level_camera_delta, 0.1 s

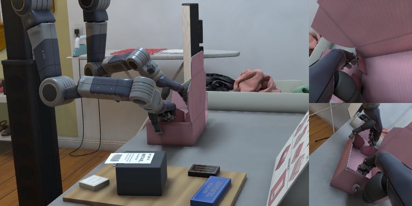R 5 409 1431, 12 95 29, 36 -31 88, 21, tips 15 31 123, 24 66 125, 7 68 125, -10 41 62, -21 39 56. L 65 395 1619, 9 99 -10, -99 7 -16, 96, tips 14 20 118, 21 -108 123, 4 -104 126, -12 -99 122, -28 -98 105. Base. Camera 1225, -1 22 98, 100 4 0

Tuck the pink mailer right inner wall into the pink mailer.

R500500498500500500483t501505499i499492498m499492498r500500499l500501499 L498508500500500504500t501499501i500505502m500500500r500499500l500499500 B500500500
